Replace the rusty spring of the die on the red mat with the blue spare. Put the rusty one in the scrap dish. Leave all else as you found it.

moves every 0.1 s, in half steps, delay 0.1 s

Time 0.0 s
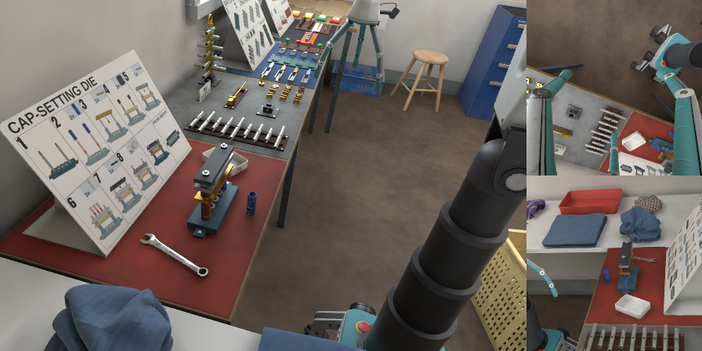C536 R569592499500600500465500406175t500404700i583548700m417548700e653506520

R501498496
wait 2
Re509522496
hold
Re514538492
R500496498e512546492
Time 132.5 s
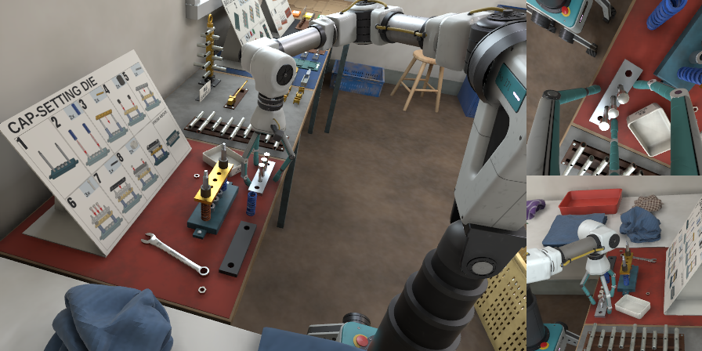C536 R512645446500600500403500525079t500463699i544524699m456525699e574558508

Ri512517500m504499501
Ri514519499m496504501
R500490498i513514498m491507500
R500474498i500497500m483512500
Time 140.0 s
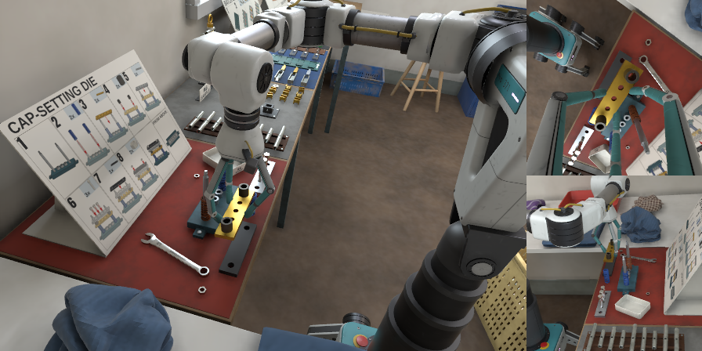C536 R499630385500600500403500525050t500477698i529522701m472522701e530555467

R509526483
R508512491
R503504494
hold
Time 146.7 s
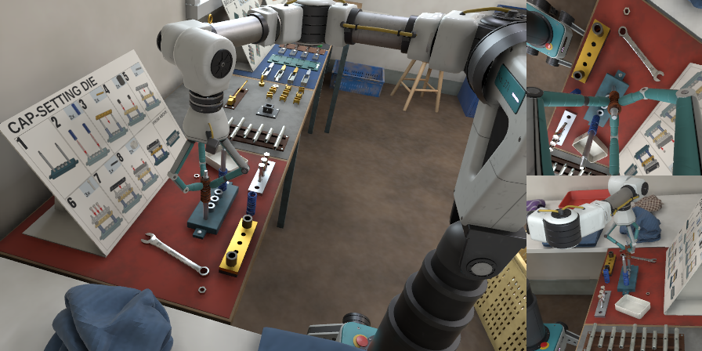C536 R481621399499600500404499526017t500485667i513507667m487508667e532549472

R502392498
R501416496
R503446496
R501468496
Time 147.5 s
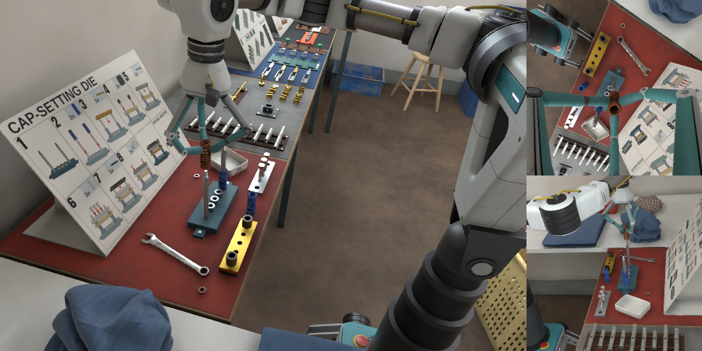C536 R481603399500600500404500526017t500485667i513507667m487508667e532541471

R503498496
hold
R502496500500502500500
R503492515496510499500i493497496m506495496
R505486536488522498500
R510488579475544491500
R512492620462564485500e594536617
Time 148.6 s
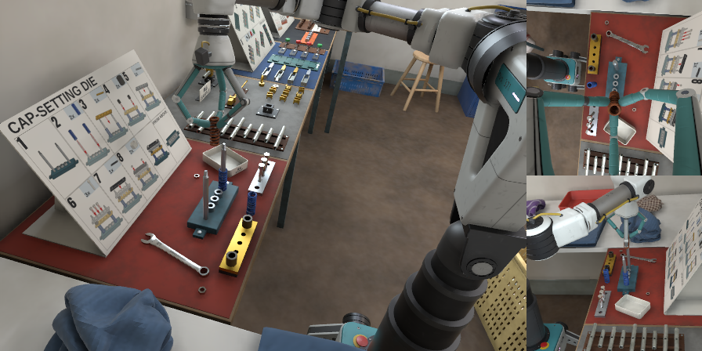C536 R484602425506595469431527567017t500485667i513508667m486507667e555550497

R512582610467558467500
R510610600472550466500
R509628593474546467500i494495497
R510626587476540467500
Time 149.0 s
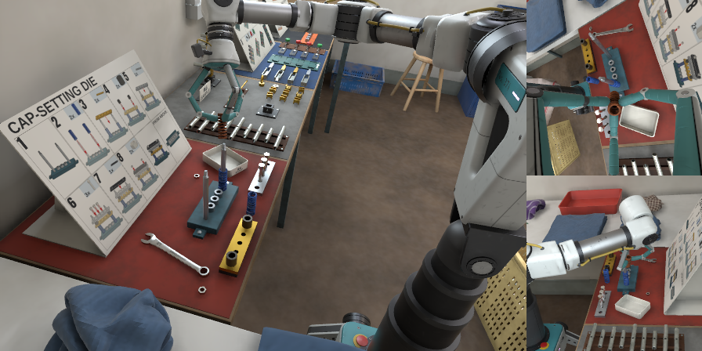C536 R486615443510585448464552578017t500485667i513508667m486507667e566561503

R508600565482530476500
R507568540489520484500
R505536517
R503518505
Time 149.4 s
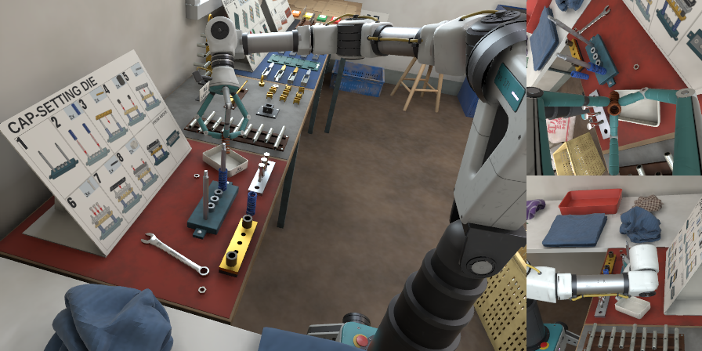C536 R487631453512577437485564576017t500485667i513508667m486507666e568569502

R502506500
R502502500
R502500498500502500500
hold
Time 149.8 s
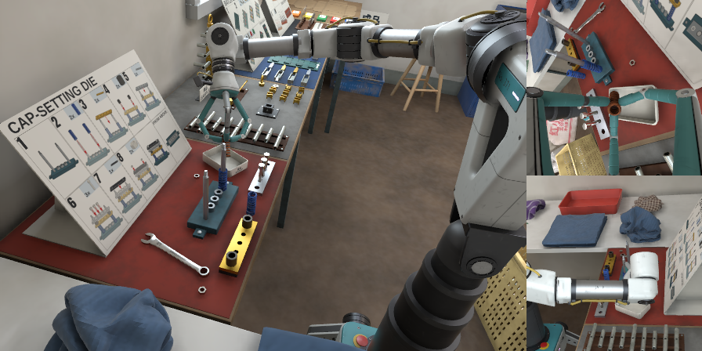C536 R487633454512577437486564576017t500485667i513508667m486507666e568569502

hold
R500496498
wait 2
R501508496
R501522496
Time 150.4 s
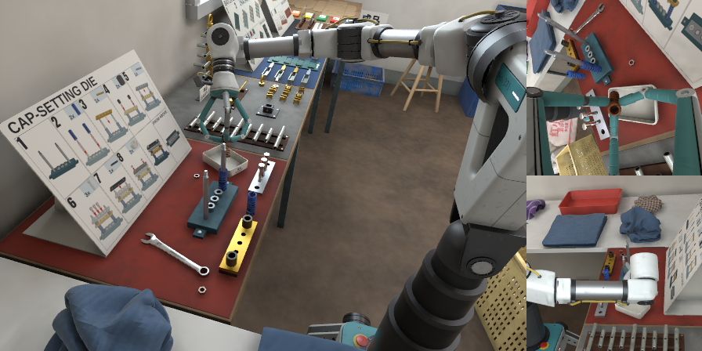C536 R487633454511577437487564576017t500485667i513508667m486507666e569569502

R501536496
R500538498
R500532498
R502522498
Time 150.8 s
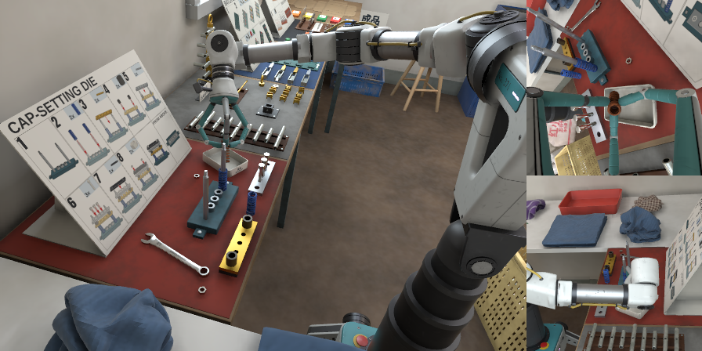C536 R487639454511577437487564575017t500485667i513508667m486507666e568572501

R502512498e494500497
hold
hold
hold
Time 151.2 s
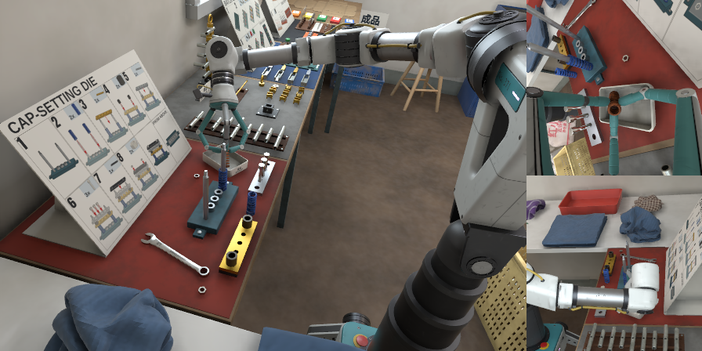C536 R487642454511577437487564575017t500485667i513507667m486507666e568572501

R502498498
hold
hold
Rt500504498i495496497m505497497
Rt500501499i498499499m502499499
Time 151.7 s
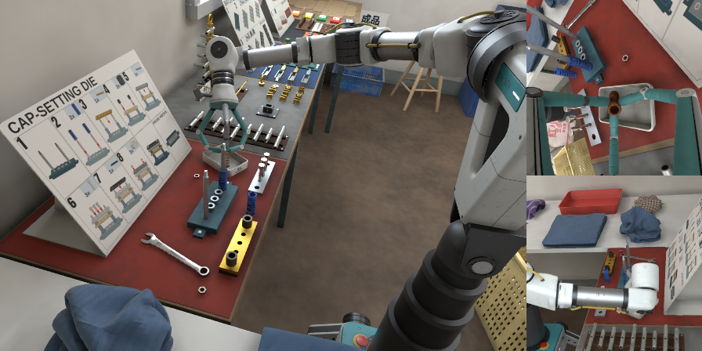C536 R487642454511577437487564576017t500485667i513507667m486507666e568572501

Rt500499500i500501500m499500500
Rt500499500i501501500m499501500
Rt500498500i502501500m498501500
Rt500498500i502501500m498501500
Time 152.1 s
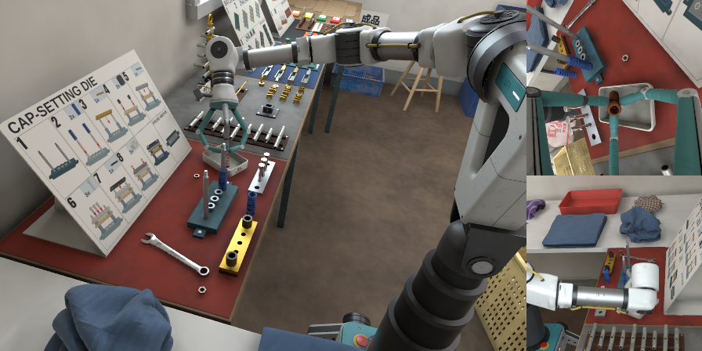C536 R487642454511577437487564576021t500483667i514509667m485508667e568572501

Rt500494500i505503500m495503500
Rt500494500i506503500m495503500
Rt500495500
hold
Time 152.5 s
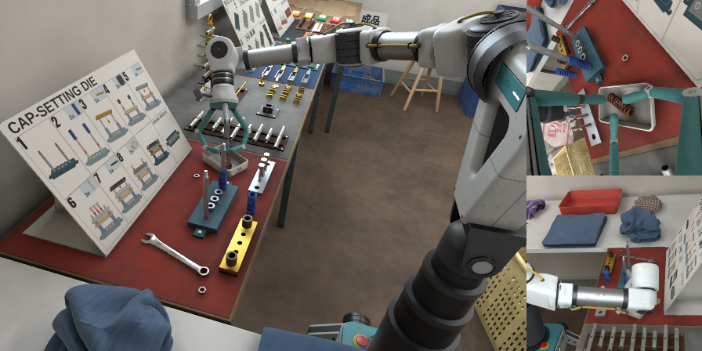C536 R487642454511577437487564576035t500476667i521512667m479511667e568572501

hold
hold
hold
hold
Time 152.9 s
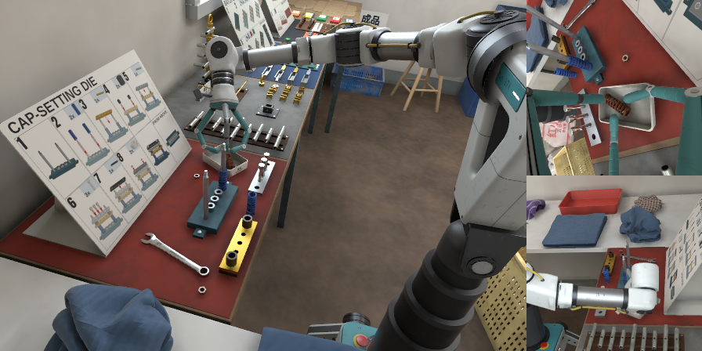C536 R487642454511577437487564576035t500476667i521512667m479512667e568572501

R500494498
R500480498
R501462496
R503442493502498500500
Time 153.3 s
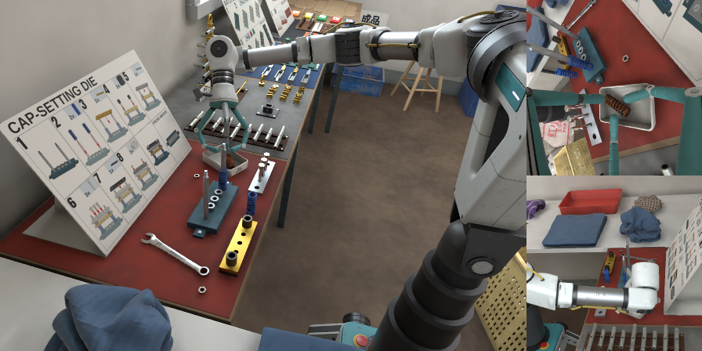C536 R487640454511577437487564576035t500476667i521512667m479512667e568571501

R507428483506498501500
R521418451519496506500
R536410417533492510500
R548406387544490514500
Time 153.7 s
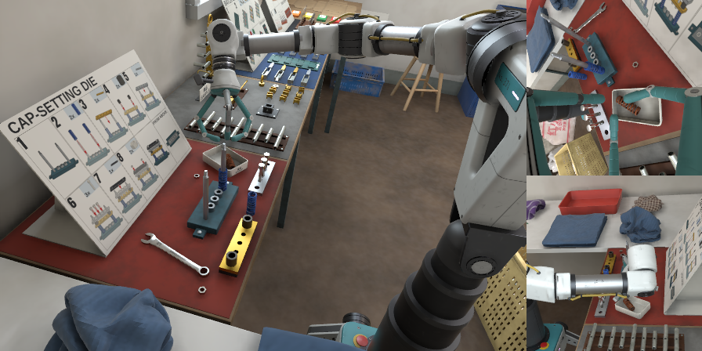C536 R489628448510582444484557581035t500476667i521512667m479512667e570564504

R555404372550488516500
R555414368552488516500
R555432370552486514500
R552482374551488512500e417454452
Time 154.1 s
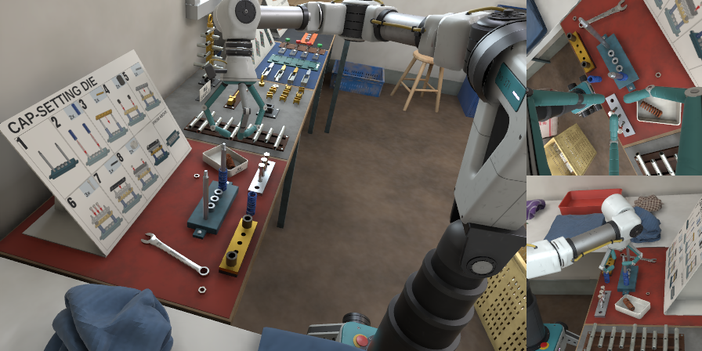C536 R498614429505596471474529592035t500476667i521512667m479512667e564553503

R549534383547488509500e410476438
R541584404539490507500e420504438
R532606427529492506500
R521594453518494503500
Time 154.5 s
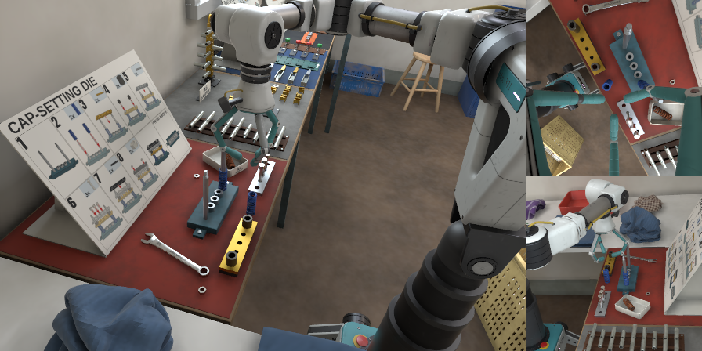C536 R504624414501600496467505594035t500476667i521512667m479512667e550551492

R513566472510498502500
R509536485
R506518491
R503508494
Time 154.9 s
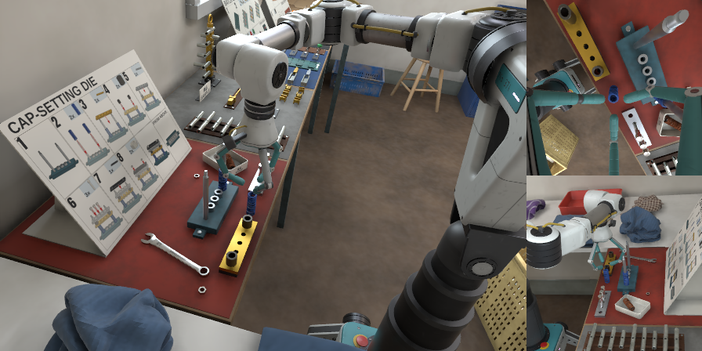C536 R506634411501600500466500594035t500476667i521512667m479512667e547555489

hold
R502500498502498500500
hold
hold
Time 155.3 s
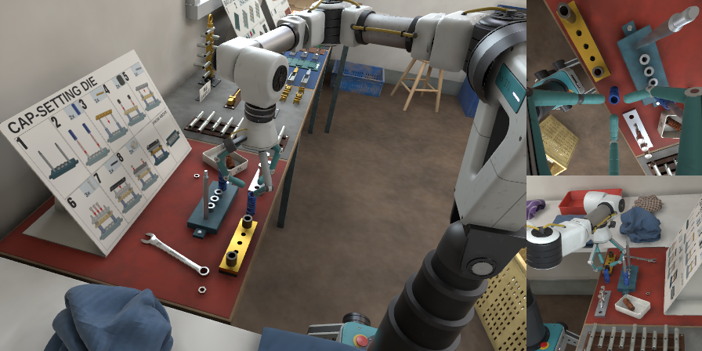C536 R506634411501600500466500594035t500476667i521512667m479512667e546555489

hold
R500508498
R502520498500502502500
R502534498
R504538499
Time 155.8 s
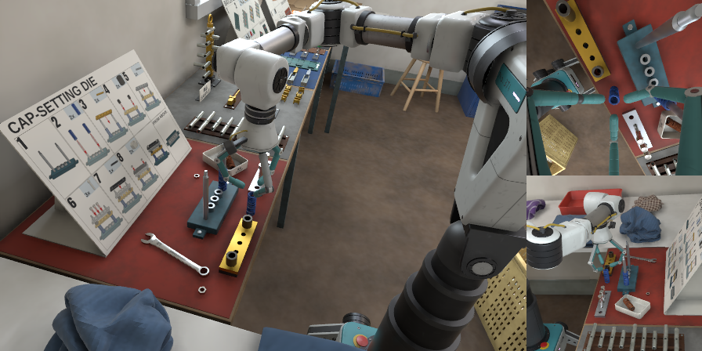C536 R506636411500600501466499594035t500476667i521512667m479512667e547557489

R502534498
R502526498
R500516498
R502510498
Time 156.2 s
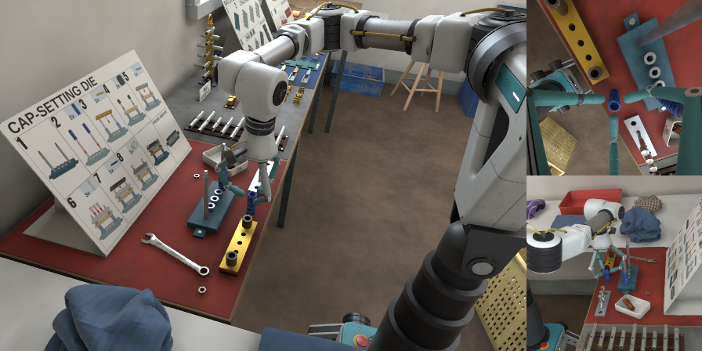C536 R506642411500600500466500594035t500476667i521512667m479512667e547559488

hold
hold
hold
Rt500502500i498499500m502499500
Rt500504500i496498500m504498500
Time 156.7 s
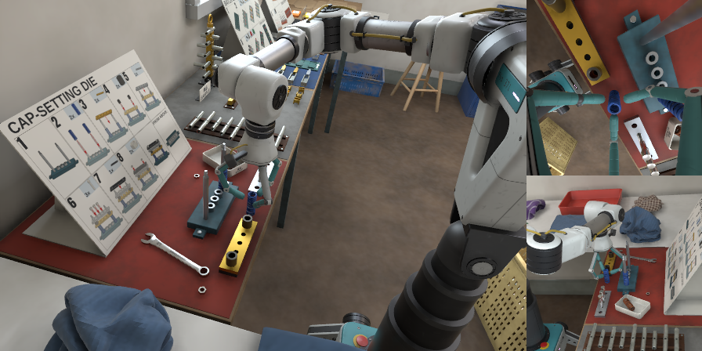C536 R506643411500600500466500594035t500476667i521512667m479512667e547560488

Rt500504500
Rt500504501i496498501m504498501
Rt500504501i496498501m504498501
Rt500505500i496498500m504498500
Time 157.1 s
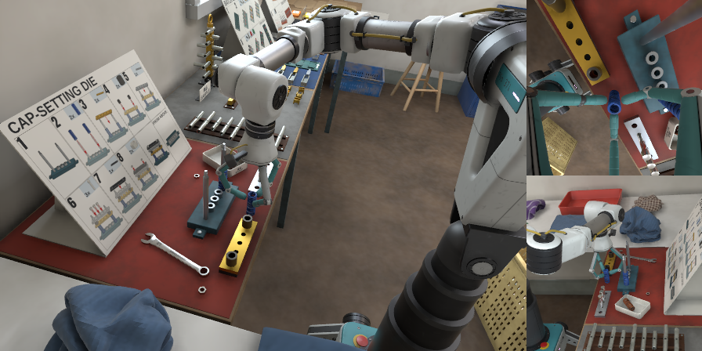C536 R506643411500600500466500594023t500482668i516509668m484509668e547560489

Rt500505500i495497500m505498500
Rt500501500i500499500m505497500
Rt500502498i497498498m502499498
Rt500505497i494497496m504497497
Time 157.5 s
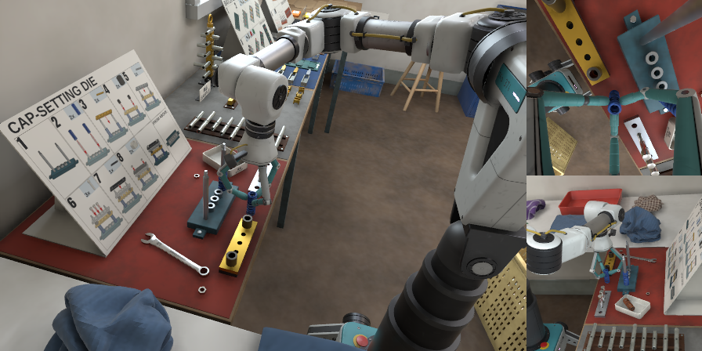C536 R506643411500600500466500594019t500484668i515508669m487507668e547560489

R500498498t500505497i493497496
R500488498m505497497
R499474496
R491450492i495496497
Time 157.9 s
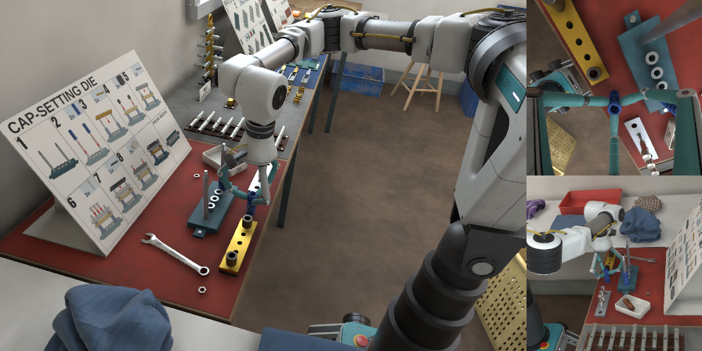C536 R506642411500600500466500594017t500485667i513508667m487507667e547559489

R478426486
R459396478
R442374471
R433360465
